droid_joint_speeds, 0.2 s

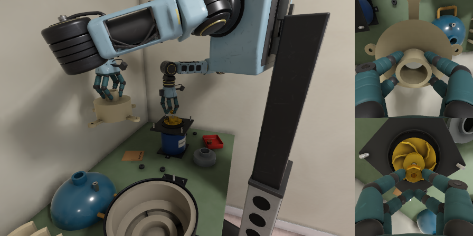R joints 44 21 -70 94 47 -92 -96, 418 -44 245, 1 0 -100, -94 35 -1, 21, tips 19 -18 131, 19 18 131, -19 7 127, -19 -8 127. L joints 61 54 -62 106 75 -98 -34, 466 245 396, 0 0 -100, -17 99 0, 30, tips 19 23 130, 19 -23 130, -19 -24 130, -19 24 130. Torso joints 930. Base. Camera -152 631 594, 56 -73 -40, -80 -61 -1

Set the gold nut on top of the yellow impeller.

[-0.03, -0.02, -0.03, -0.09, -0.04, 0.09, -0.03, 0.95, 0.000, 0.000, 0.000, 0.000, 0.005, 0.002, 0.000, 0.000, 0.000, 0.000, 0.000, 0.000, 0.00, 0.00, 0.00, 0.00, 0.00, 0.00, 0.00, 0.87, 0.000, 0.000, 0.000, 0.000, 0.000, 0.000, 0.000, 0.000, 0.000, 0.000, 0.000, 0.000, 0.000, 0.000, 0.000, 0.00]
